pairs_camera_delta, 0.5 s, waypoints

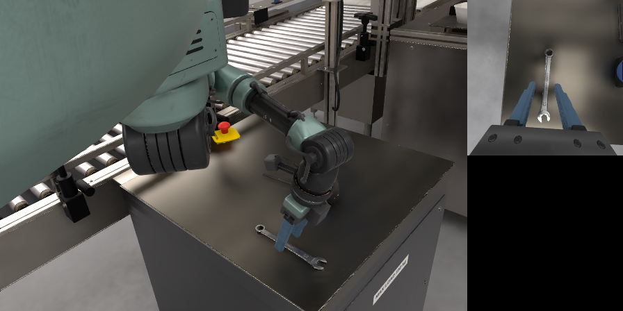R 107 161 780, -15 70 70, 71 -42 56, 40. Camera 1420, -10 -85 -51

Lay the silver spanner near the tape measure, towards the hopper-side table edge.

position x=+6 y=+13 z=+10 rotation rx=-0.1 ry=+0.0 rz=+0.0
